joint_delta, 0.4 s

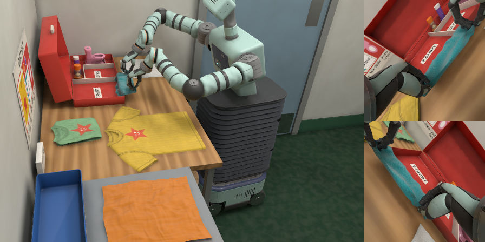R joints 95 77 -75 117 82 -75 87, 580 -209 851, 0 0 -100, 100 9 0, 1, tips 12 35 102, 17 47 104, 4 49 104. L joints 92 33 -59 96 78 -100 93, 596 -26 852, 1 0 -100, -97 26 -1, 0, tips 13 -36 103, 18 -47 105, 3 -45 104. Torso joints 120. Base. Camera 985 1469 1671, -34 -77 -55, -93 36 7

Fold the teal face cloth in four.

R473501488585446471598499t502506498i500495498m500498499 L460535480606488472573500t501492497i499508497m500502499 B500500500
